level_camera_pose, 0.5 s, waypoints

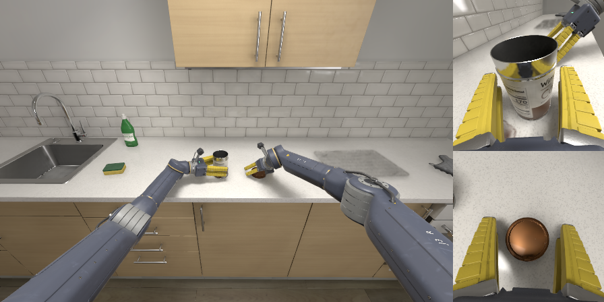R 168 580 782, -19 75 64, 96 0 29, 102. L -22 541 771, 90 18 40, 40 0 -91, 100. Camera 599, 0 51 86, 100 0 0
R542645445481575564596500529102 L495635443590518540540500409100

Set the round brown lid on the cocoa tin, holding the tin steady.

R542645446481574564596500529072 L495635443590518540540500409070
